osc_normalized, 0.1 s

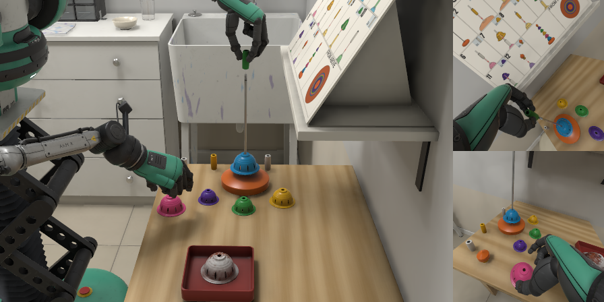R 421 -112 62, 0 44 -90, 100 -1 0, 42, tips 15 8 125, 15 86 126, 6 43 74, -10 40 66, -22 39 59. L 588 7 331, 1 1 -100, -97 26 -1, 8, tips 15 -33 124, 23 -56 125, 6 -57 125, -10 -43 56, -22 -42 51. Base. Camera 590 -1102 653, -4 89 -45, 100 4 -1

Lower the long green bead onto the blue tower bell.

[0.000, 0.000, 0.000, 0.000, 0.000, 0.000, 0.13, 0.000, 0.000, 0.000, 0.000, 0.000, 0.000, 0.000, 0.000, 0.000, 0.000, 0.000, 0.000, 0.000, 0.000, 0.000, 0.000, 0.002, -0.022, -0.030, -0.028, 0.000, 1.00, 0.000, 0.000, 0.000, 0.000, 0.000, 0.000, 0.000, 0.000, 0.000, 0.000, 0.000, 0.000, 0.000, 0.000, 0.000, 0.000, 0.000, 0.000]
